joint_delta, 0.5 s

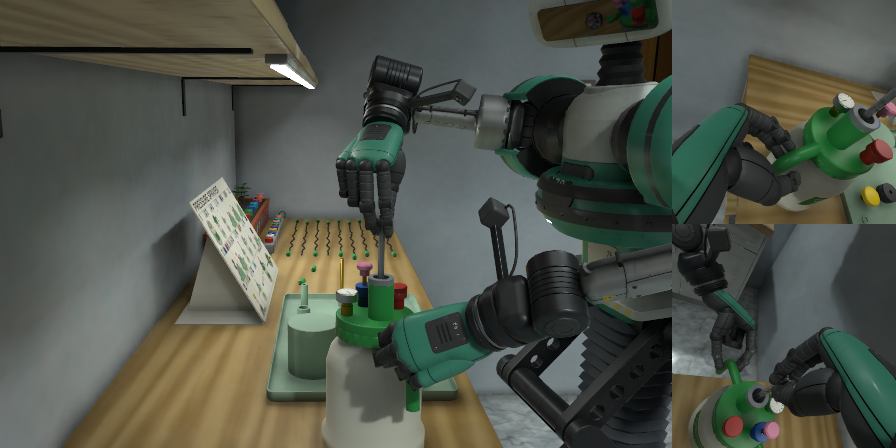R joints 101 24 -83 105 82 -61 29, 427 113 316, -2 7 -100, 55 83 5, 0, tips 15 42 124, 24 54 126, 6 51 124, -10 41 61, -21 40 55. L joints 7 93 -27 124 122 -19 24, 411 195 180, -10 -81 -58, -99 -1 17, 21, tips 15 -29 124, 24 -65 126, 6 -65 126, -10 -40 66, -22 -39 59. Torso joints 283. Base. Camera 622 859 474, -17 -96 -20, -98 17 1

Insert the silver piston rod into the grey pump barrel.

R462505473515448531515500t501503499i499497499m500500501r500500500l500500500 L500500499500501500499499t499500500i500500500m500500500r500500500l501500500 B500500500
